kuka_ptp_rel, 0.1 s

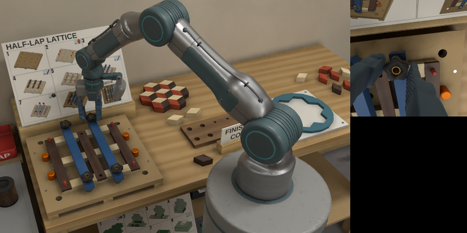R joints -28 55 76 0 49 -129, 619 317 99, 0 0 -100, -39 -92 0, 40. Torso joints 298. Base. Camera -655 604 1077, 72 -34 -60, -41 -91 2

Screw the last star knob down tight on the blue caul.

PTP_REL {A1 -0.32, A2 -0.05, A3 0.12, A4 0.01, A5 -0.01, A6 12.96}
GRIP(31.3)
